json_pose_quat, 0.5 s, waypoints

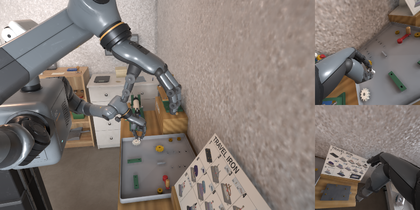R 413 -331 589, 0 0 -100, 91 -42 0, 96, tips 17 -13 122, 29 106 123, 6 107 125, -18 107 121. L 447 169 143, 0 0 -100, -99 12 0, 4, tips 16 -32 124, 25 -60 126, 6 -45 65, -13 -41 58. Base. Camera 340 -730 775, 20 88 -44, 97 -22 1
{"right": {"position": [0.413, -0.331, 0.589], "rotation": [0.002, -0.844, -0.537, 0.000], "gripper": 0.096, "thumb": [0.017, -0.013, 0.122], "index": [0.029, 0.106, 0.123], "middle": [0.006, 0.107, 0.125], "ring": [-0.018, 0.107, 0.121]}, "left": {"position": [0.447, 0.169, 0.143], "rotation": [0.001, -0.663, 0.749, -0.002], "gripper": 0.004, "thumb": [0.016, -0.032, 0.124], "index": [0.025, -0.060, 0.126], "middle": [0.006, -0.045, 0.065], "ring": [-0.013, -0.041, 0.058]}, "base": [0.000, 0.000, 0.000]}

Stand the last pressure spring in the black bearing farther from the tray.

{"left": {"position": [0.494, 0.353, 0.210], "rotation": [0.000, -0.846, 0.533, -0.002], "gripper": 0.000, "thumb": [0.018, -0.039, 0.122], "index": [0.024, -0.052, 0.123]}}
